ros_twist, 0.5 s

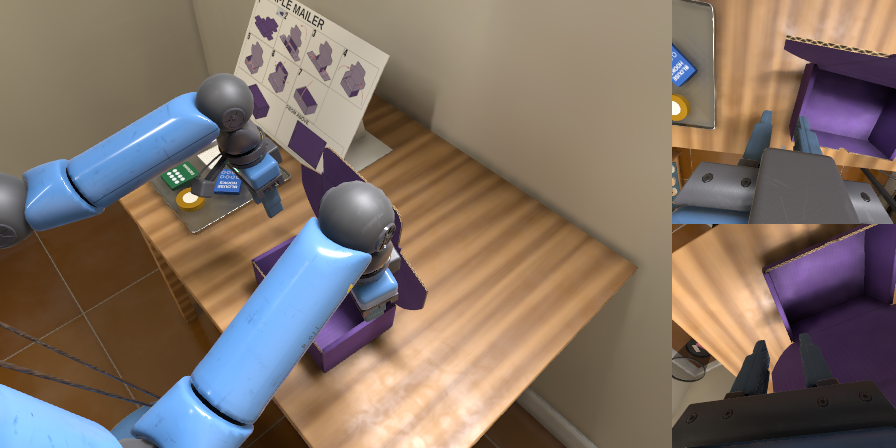R 461 -142 185, 18 8 -98, 23 97 13, 38. L 473 118 157, 17 -1 -99, -2 -100 1, 30. Base. Camera 203 -388 774, 41 49 -77, 76 -64 0

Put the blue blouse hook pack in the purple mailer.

right_twist: {linear: {x: 0.021, y: -0.064, z: 0.076}, angular: {x: 0.91, y: 0.20, z: -0.97}}
right_gripper: {position: 0.040}
left_twist: {linear: {x: 0.035, y: 0.269, z: -0.096}, angular: {x: -0.07, y: 0.16, z: 0.81}}
left_gripper: {position: 0.071}
cmd_vel: {linear: {x: 0.000, y: 0.000}, angular: {z: 0.000}}
